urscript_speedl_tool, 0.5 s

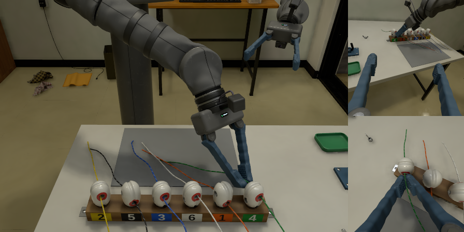R 138 458 425, 36 77 -53, -83 0 -56, 0. L 276 359 795, -46 27 -84, -88 0 48, 124. Camera 520, 0 57 82, 100 0 0

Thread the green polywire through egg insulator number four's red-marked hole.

speedl(in_tool([0.000, -0.002, -0.002, 0.00, 0.00, 0.00]), a=5) # right
rq_move(163) # right
speedl(in_tool([0.000, 0.000, 0.000, 0.00, 0.00, 0.00]), a=5) # left
rq_move(0) # left
